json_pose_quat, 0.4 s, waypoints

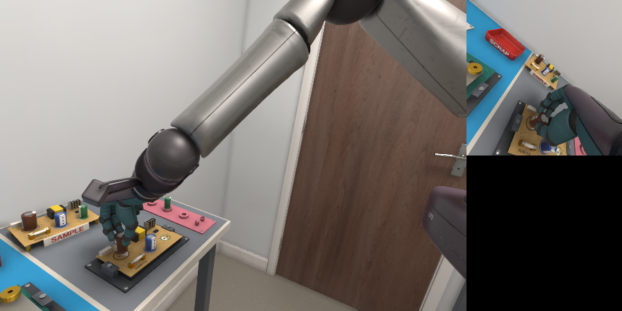R 685 80 63, 6 -8 -100, 96 -25 8, 16, tips 15 31 124, 24 61 125, 5 62 124, -10 43 56, -22 42 51. Camera 388 404 358, 26 -93 -26, -95 -30 12
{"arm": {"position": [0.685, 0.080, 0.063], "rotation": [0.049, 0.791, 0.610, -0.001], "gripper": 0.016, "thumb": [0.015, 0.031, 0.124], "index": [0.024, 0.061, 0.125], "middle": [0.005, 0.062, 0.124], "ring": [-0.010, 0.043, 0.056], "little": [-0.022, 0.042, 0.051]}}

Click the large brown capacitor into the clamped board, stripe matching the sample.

{"arm": {"position": [0.685, 0.080, 0.056], "gripper": 0.001, "thumb": [0.017, 0.057, 0.113], "index": [0.022, 0.048, 0.120], "middle": [0.005, 0.049, 0.118], "ring": [-0.011, 0.043, 0.055], "little": [-0.021, 0.041, 0.052]}}
